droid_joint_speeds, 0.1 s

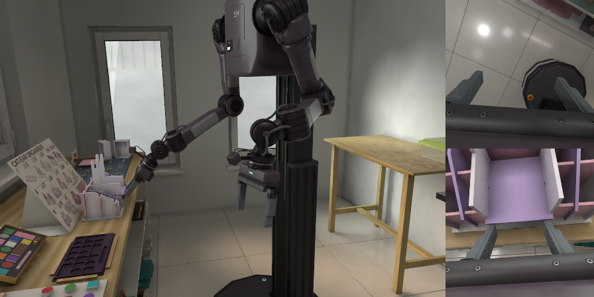R joints -7 3 -6 74 10 -27 9, 512 -243 802, 64 -11 -76, -17 -99 0, 70. L joints -30 -8 43 116 -61 -68 31, 245 371 903, 17 3 -99, 17 -99 0, 110. Torso joints 921. Base. Camera 578 1069 1251, -33 -92 -22, -94 35 -3

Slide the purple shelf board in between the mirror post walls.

[0.07, 0.00, 0.01, -0.08, -0.01, 0.01, 0.00, 0.36, 0.00, 0.00, 0.00, 0.00, 0.00, 0.00, 0.00, 0.00, 0.000, 0.000, 0.000, 0.00]
